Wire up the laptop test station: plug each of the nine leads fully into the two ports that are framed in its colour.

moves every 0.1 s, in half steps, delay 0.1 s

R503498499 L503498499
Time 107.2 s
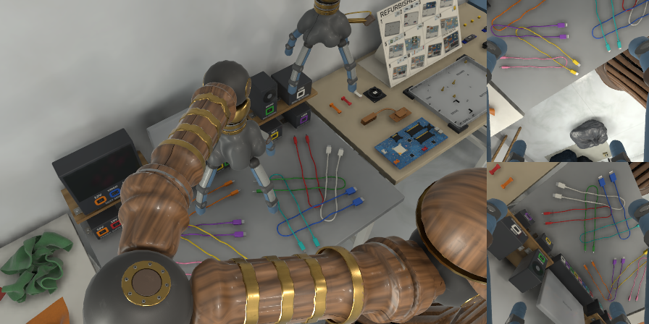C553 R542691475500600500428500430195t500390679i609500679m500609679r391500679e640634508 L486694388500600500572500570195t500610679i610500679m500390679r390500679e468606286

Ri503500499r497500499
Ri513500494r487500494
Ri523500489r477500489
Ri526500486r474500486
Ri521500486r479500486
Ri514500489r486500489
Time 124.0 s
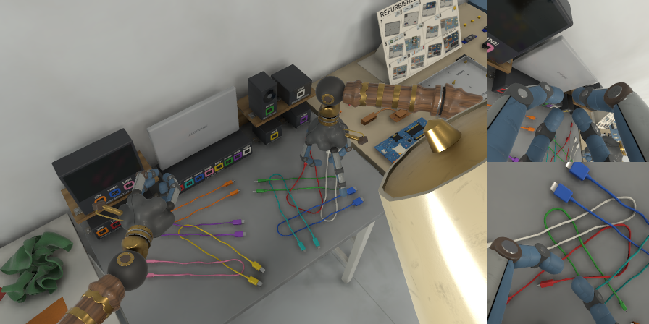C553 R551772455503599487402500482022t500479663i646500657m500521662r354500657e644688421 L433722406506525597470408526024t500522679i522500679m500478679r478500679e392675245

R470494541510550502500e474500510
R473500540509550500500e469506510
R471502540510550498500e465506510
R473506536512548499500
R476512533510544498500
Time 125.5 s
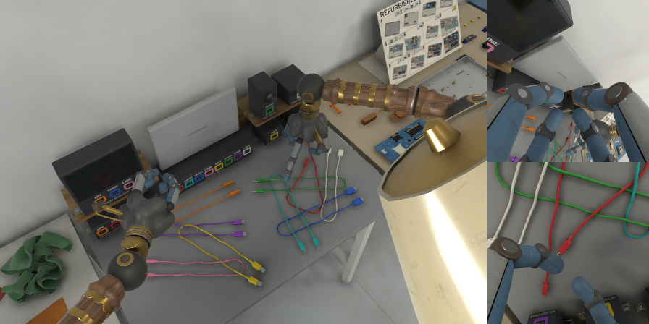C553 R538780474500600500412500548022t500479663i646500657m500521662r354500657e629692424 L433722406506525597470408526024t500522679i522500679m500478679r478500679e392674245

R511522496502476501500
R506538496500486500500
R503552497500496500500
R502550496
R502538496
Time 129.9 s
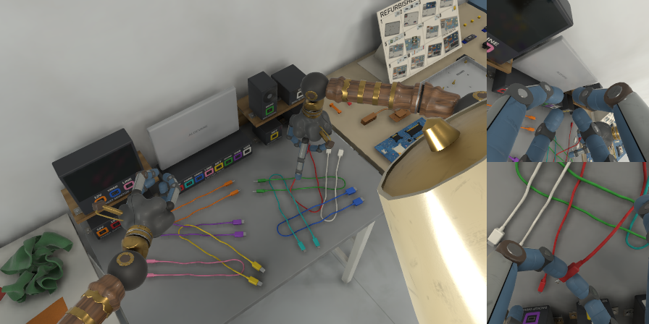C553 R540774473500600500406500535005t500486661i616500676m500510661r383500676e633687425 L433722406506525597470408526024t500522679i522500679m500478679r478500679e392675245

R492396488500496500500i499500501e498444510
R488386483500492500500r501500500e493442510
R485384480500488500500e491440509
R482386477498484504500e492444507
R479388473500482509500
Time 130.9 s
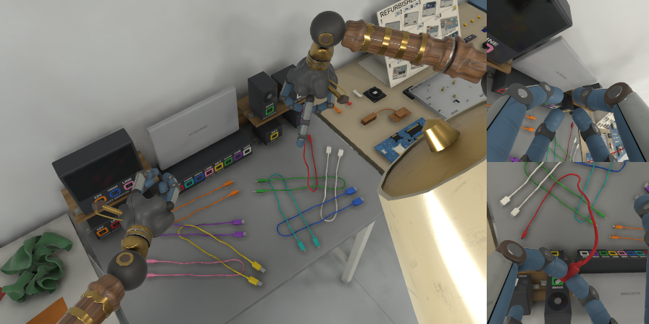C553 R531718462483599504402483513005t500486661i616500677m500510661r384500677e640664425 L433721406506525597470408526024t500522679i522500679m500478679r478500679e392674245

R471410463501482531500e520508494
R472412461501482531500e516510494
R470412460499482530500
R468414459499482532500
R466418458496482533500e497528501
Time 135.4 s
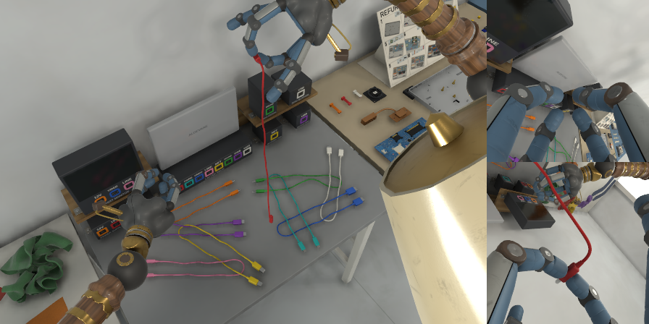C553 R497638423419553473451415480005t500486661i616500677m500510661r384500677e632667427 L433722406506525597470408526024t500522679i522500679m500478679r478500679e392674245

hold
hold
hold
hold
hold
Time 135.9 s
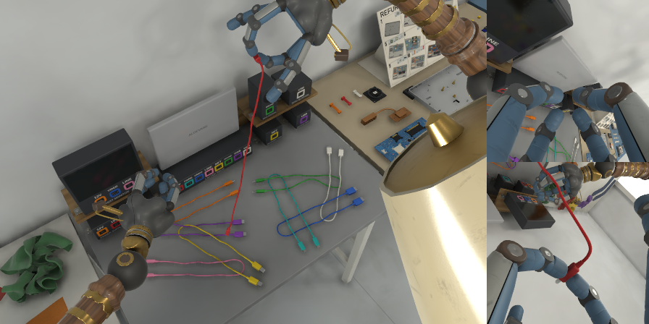C553 R497638423419553473451415480005t500486661i616500677m500510661r384500677e632667427 L433722406506525597470408526024t500522679i522500679m500478679r478500679e392674245

hold
hold
hold
hold
hold
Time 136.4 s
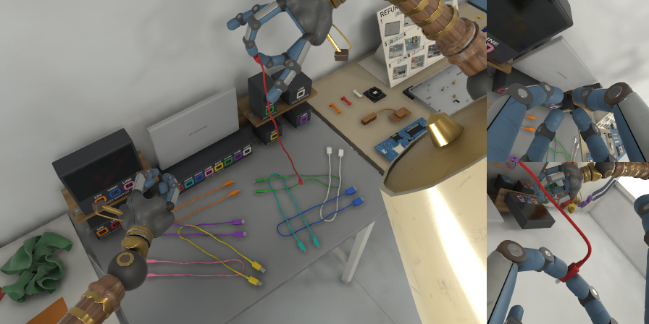C553 R497638423419553473451415480005t500486661i616500677m500510661r384500677e632667427 L433722406506525597470408526024t500522679i522500679m500478679r478500679e392674245

hold
hold
hold
hold
hold
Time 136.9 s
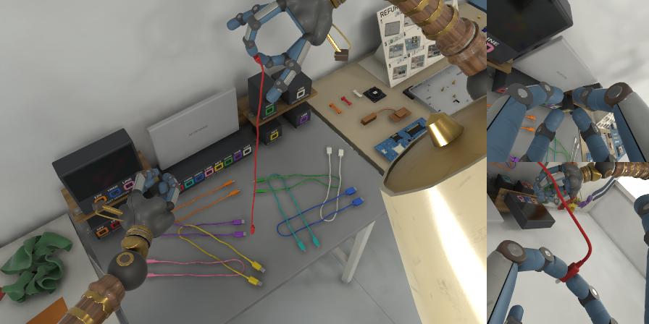C553 R497638423419553473451415480005t500486661i616500677m500510661r384500677e632667427 L433722406506525597470408526024t500522679i522500679m500478679r478500679e392674245

hold
hold
hold
hold
hold
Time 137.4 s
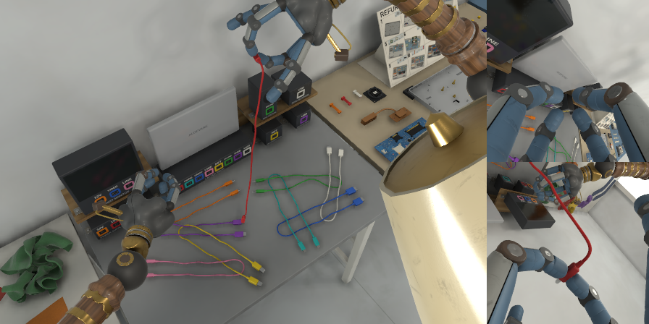C553 R497638423419553473451415480005t500486661i616500677m500510661r384500677e632667427 L433722406506525597470408526024t500522679i522500679m500478679r478500679e392674245

hold
hold
hold
hold
hold
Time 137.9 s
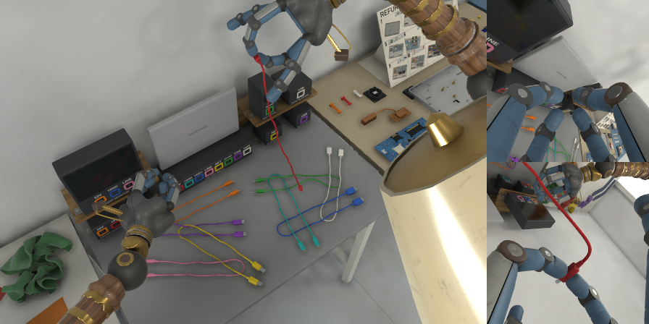C553 R497638423419553473451415480005t500486661i616500677m500510661r384500677e632667427 L433722406506525597470408526024t500522679i522500679m500478679r478500679e392674245

hold
hold
hold
hold
hold
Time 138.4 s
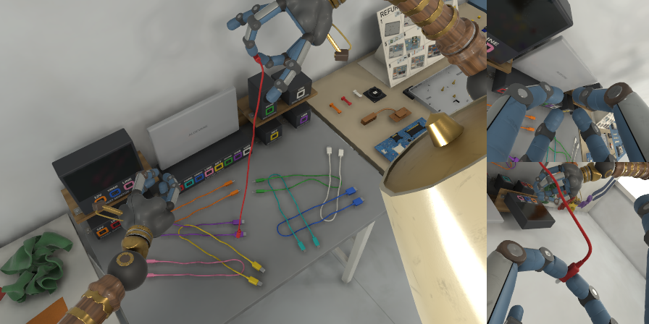C553 R497638423419553473451415480005t500486661i616500677m500510661r384500677e632667427 L433722406506525597470408526024t500522679i522500679m500478679r478500679e392674245

hold
hold
hold
hold
hold
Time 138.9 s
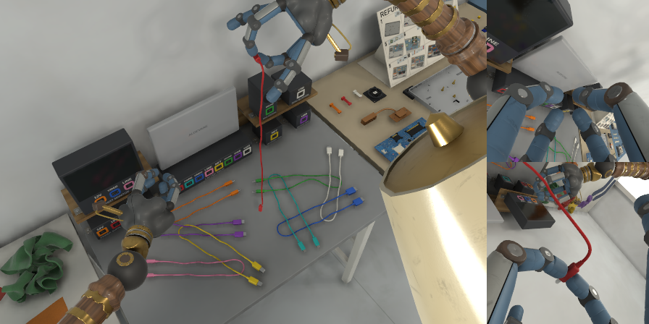C553 R497638423419553473451415480005t500486661i616500677m500510661r384500677e632667427 L433722406506525597470408526024t500522679i522500679m500478679r478500679e392674245

hold
hold
hold
hold
hold
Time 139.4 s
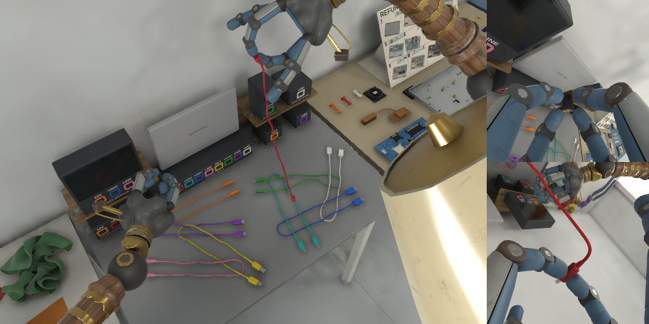C553 R497638423419553473451415480005t500486661i616500677m500510661r384500677e632667427 L433722406506525597470408526024t500522679i522500679m500478679r478500679e392674245

hold
hold
hold
hold
hold
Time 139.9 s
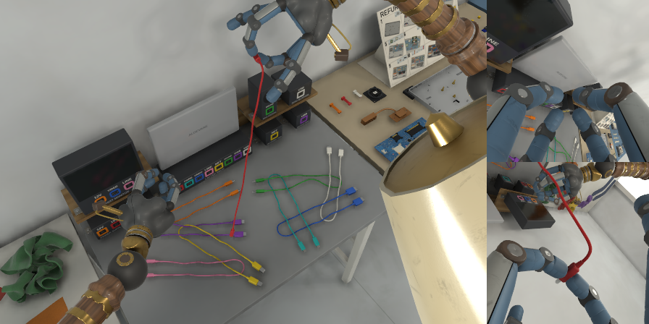C553 R497638423419553473451415480005t500486661i616500677m500510661r384500677e632667427 L433722406506525597470408526024t500522679i522500679m500478679r478500679e392674245

hold
hold
hold
hold
hold
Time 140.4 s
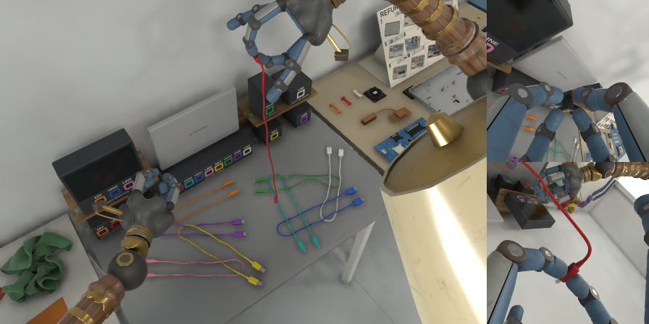C553 R497638423419553473451415480005t500486661i616500677m500510661r384500677e632667427 L433722406506525597470408526024t500522679i522500679m500478679r478500679e392674245

hold
hold
hold
hold
hold
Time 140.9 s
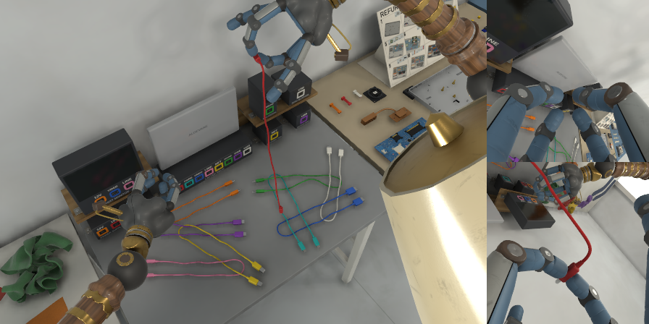C553 R497638423419553473451415480005t500486661i616500677m500510661r384500677e632667427 L433722406506525597470408526024t500522679i522500679m500478679r478500679e392674245

hold
hold
hold
hold
hold
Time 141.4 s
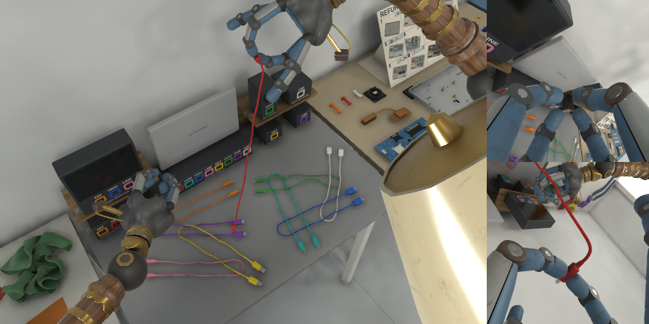C553 R497638423419553473451415480005t500486661i616500677m500510661r384500677e632667427 L433722406506525597470408526024t500522679i522500679m500478679r478500679e392674245

hold
hold
hold
hold
hold
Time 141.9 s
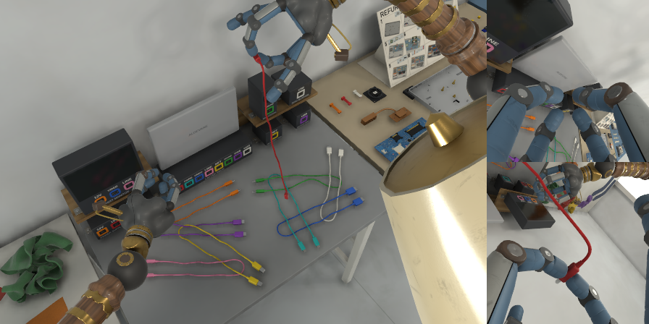C553 R497638423419553473451415480005t500486661i616500677m500510661r384500677e632667427 L433722406506525597470408526024t500522679i522500679m500478679r478500679e392674245

hold
hold
hold
hold
hold
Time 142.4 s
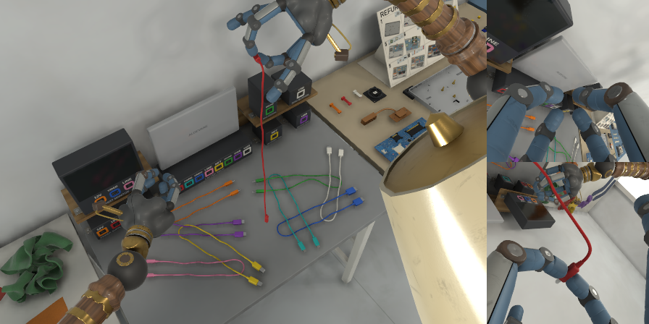C553 R497638423419553473451415480005t500486661i616500677m500510661r384500677e632667427 L433722406506525597470408526024t500522679i522500679m500478679r478500679e392674245

hold
hold
hold
hold
hold
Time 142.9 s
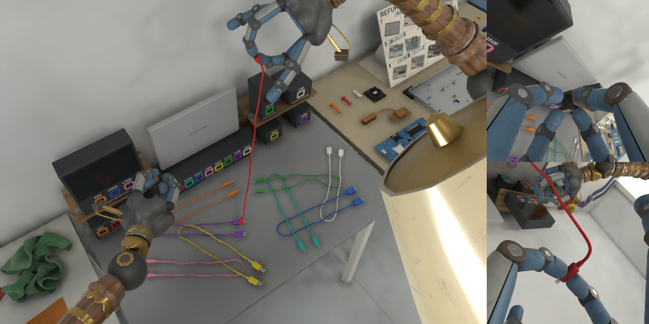C553 R497638423419553473451415480005t500486661i616500677m500510661r384500677e632667427 L433722406506525597470408526024t500522679i522500679m500478679r478500679e392674245

hold
hold
hold
hold
hold
